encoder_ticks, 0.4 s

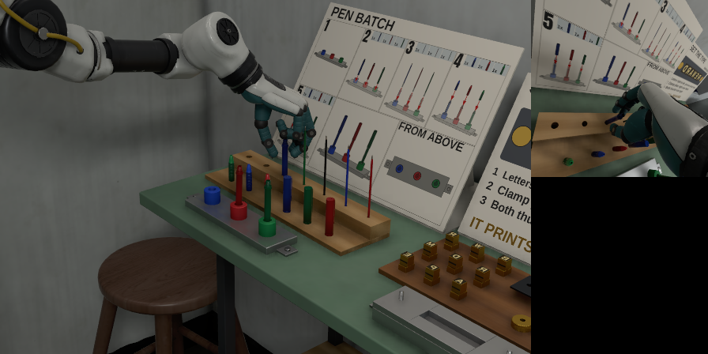R joints 37 9 41 -26 -51 56, 611 -400 77, 4 -4 -100, 67 -74 5, 19, tips 14 30 124, 24 63 126, 6 64 125, -10 40 66, -21 39 60. Torso joints 436. Base. Camera -444 -1088 579, 75 52 -40, 57 -82 0
2471,2149,2513,1756,1471,2681,19,14,30,124,24,63,126,6,64,125,-10,40,66,-21,39,60,436,0,0,2048

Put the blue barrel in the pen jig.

2473,2149,2511,1757,1470,2680,9,15,35,124,24,57,126,6,60,125,-10,40,66,-21,39,59,436,0,0,2048
